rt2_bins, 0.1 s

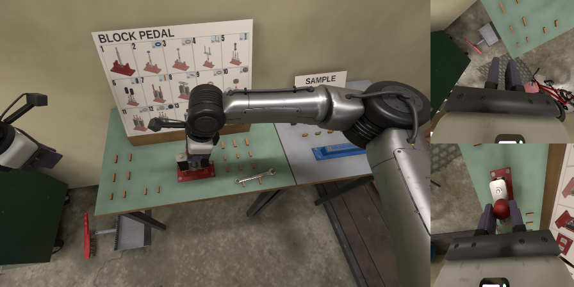R 470 14 143, 0 24 -97, 100 0 0, 28. L 470 345 203, 13 -11 -98, -65 -76 0, 15. Base. Head -8 60. Camera 226 -10 601, 49 -7 -87, -14 -99 0

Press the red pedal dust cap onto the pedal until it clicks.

0 128 128 126 128 128 128 255 128 128 128 128 128 128 214 128 128 128 128 128
